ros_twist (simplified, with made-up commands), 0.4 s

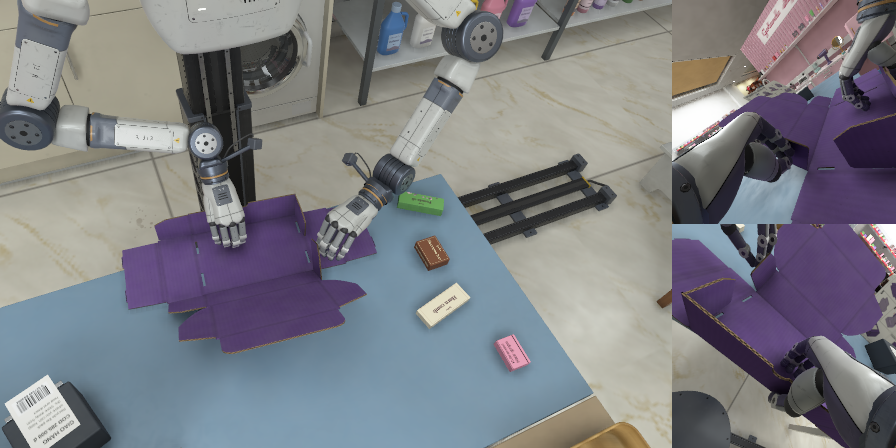R 233 -71 837, -2 1 -100, 100 -2 -2, 41, tips 16 19 124, 19 78 125, 4 73 125, -12 70 121, -27 73 109. L 382 80 888, 22 -53 -82, -31 75 -58, 0, tips 13 -40 123, 22 -50 125, 4 -50 125, -13 -51 122, -28 -53 109. Base. Camera 916 -236 1856, -49 31 -81, 42 90 9

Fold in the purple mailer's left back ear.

right_twist: {linear: {x: 0.000, y: 0.000, z: 0.000}, angular: {x: 0.00, y: 0.00, z: 0.00}}
right_gripper: {position: 0.040}
right_thumb: {thumb_x: 0.000, thumb_y: 0.000, thumb_z: 0.000}
right_index: {index_x: 0.000, index_y: 0.000, index_z: 0.000}
right_middle: {middle_x: 0.000, middle_y: 0.000, middle_z: 0.000}
right_ring: {ring_x: 0.000, ring_y: 0.000, ring_z: 0.000}
right_little: {little_x: 0.000, little_y: 0.000, little_z: 0.000}
left_twist: {linear: {x: 0.004, y: -0.084, z: 0.001}, angular: {x: 0.11, y: 0.08, z: 0.49}}
left_gripper: {position: 0.000}
left_thumb: {thumb_x: 0.000, thumb_y: 0.000, thumb_z: 0.000}
left_index: {index_x: 0.000, index_y: 0.000, index_z: 0.000}
left_middle: {middle_x: 0.000, middle_y: 0.000, middle_z: 0.000}
left_ring: {ring_x: 0.000, ring_y: 0.000, ring_z: 0.000}
left_little: {little_x: 0.000, little_y: 0.000, little_z: 0.000}
cmd_vel: {linear: {x: 0.000, y: 0.000}, angular: {z: 0.000}}
